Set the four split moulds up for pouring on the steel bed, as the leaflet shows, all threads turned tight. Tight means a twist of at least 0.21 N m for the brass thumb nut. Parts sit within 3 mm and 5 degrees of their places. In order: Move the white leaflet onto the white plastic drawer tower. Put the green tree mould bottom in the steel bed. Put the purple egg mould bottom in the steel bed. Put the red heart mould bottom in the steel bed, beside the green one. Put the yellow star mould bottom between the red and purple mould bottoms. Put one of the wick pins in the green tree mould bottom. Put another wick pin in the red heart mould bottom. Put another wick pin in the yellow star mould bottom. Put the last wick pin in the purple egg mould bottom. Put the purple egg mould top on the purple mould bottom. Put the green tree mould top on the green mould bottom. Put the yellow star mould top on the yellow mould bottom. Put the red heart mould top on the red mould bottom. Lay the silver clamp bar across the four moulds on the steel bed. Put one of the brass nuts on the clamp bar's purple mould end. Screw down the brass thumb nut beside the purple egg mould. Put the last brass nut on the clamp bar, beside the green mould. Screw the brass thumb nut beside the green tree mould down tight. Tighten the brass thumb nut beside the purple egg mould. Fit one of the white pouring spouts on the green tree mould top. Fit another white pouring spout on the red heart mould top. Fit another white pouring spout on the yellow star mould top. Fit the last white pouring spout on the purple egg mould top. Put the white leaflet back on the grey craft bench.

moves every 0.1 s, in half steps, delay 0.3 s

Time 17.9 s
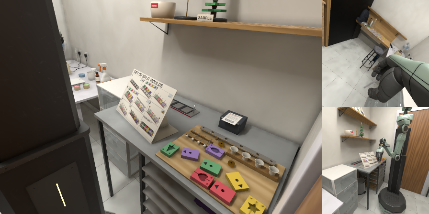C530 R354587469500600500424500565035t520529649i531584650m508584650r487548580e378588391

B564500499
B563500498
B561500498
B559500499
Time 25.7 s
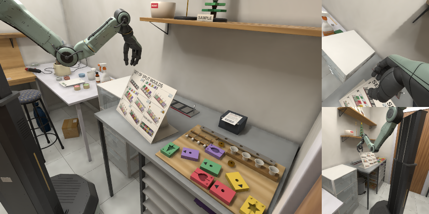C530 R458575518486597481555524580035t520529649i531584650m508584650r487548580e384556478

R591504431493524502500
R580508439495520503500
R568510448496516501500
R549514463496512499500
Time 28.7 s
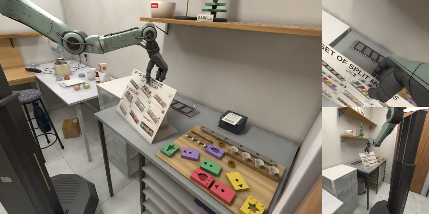C530 R492590482472594480576534556032t520530649i531581650m508582650r487548580e403538464

Rt500504500i499494500m500495500
Rt500504500i499494500m500495500
Rt499504500i500494500m500495500
Rt499504500i500494500m500495500
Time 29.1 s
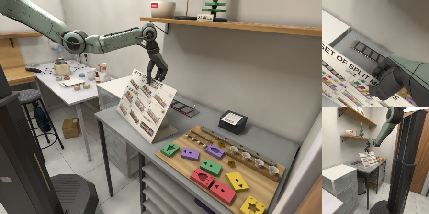C530 R492590482472594480576534556019t520536649i531573650m508575650r487548580e403538464

Rt500504500i500494500m500495500
Rt500505500m500495500
Rt500500499i500497499m500495500
Rt501506498i499496498m500498498r500500499
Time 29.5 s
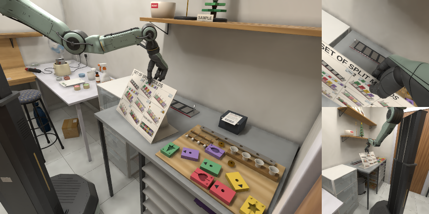C530 R492590482472594480576534556008t519541649i531566651m508569650r487548580e403538464

Rt502516494i498492496m500495496r500500497
Rt503526490i497488495m499491494r500500496
R498496499t503526490i497487495
R488490491m499491495r500500497
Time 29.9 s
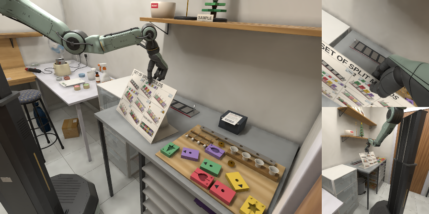C530 R492590482472594480576534556001t519542648i531562650m508563650r487548579e403538464

R475484483i496486494r500500497
R470480480t503523491m500490495r500500497
R471480478r500501497
R471482478r500501497
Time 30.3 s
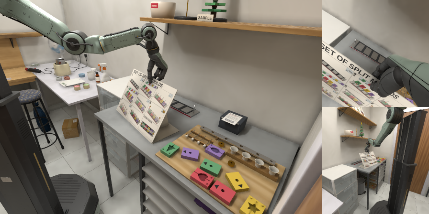C530 R491590481472594480576534556000t520546648i531562650m507563648r487548575e402540464

R471482478
R471484478r500501497
R472484480
R481470487
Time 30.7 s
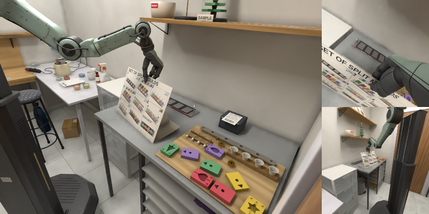C530 R484586477473594480576534556000t519545648i529561650m509562648r487549571e398546461

R493458494t503524490i498487494r499502499
R500470500
R502488501
hold
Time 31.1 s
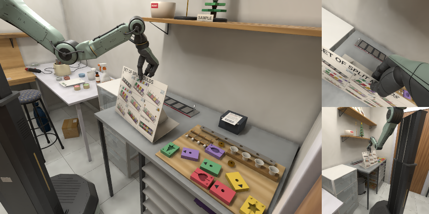C530 R479582473473594480576534556000t519545648i529561650m509562648r487550568e395549460

hold
hold
hold
hold
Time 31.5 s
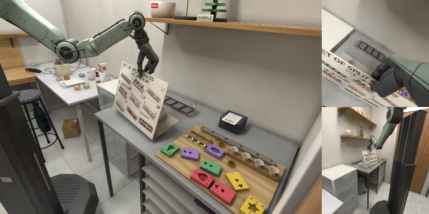C530 R479578473472594480576534556000t519545648i531560649m509562648r486552568e396548460

R498498499
hold
hold
hold
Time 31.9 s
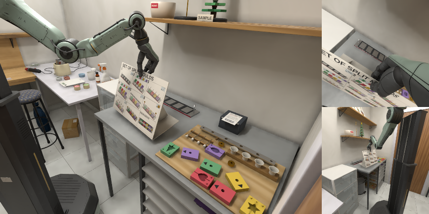C530 R479578472472594480576534556000t520545648i531561649m509562648r486552568e396548460

R489496518500496500500
R477496539500492500500
R463496561500488500500
R452494578499484502500
